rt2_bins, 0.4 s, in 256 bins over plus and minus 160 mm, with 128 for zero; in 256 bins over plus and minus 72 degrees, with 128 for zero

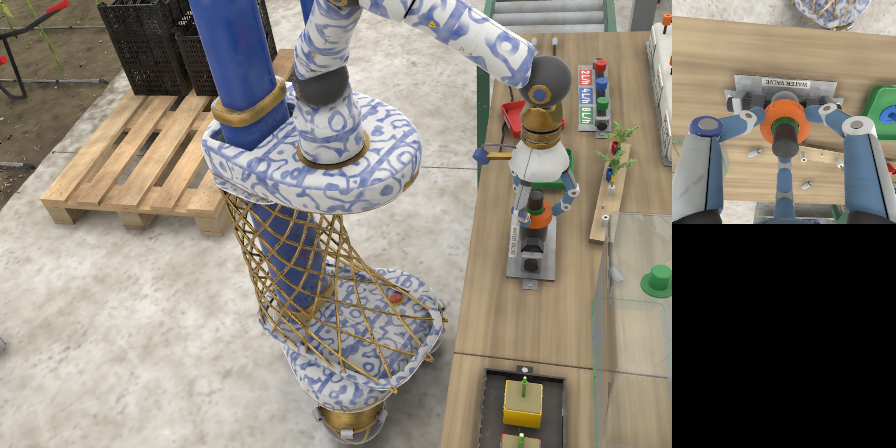R 530 -37 90, 0 0 -100, 7 100 0, 50, tips 0 -32 145, 30 17 146, -28 17 146. Base. Camera 841 -834 886, -51 52 -68, 80 58 -15

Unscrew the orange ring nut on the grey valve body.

0 128 128 128 128 128 212 192 128 128 128 128 128 128 128 128 128 128 128 128
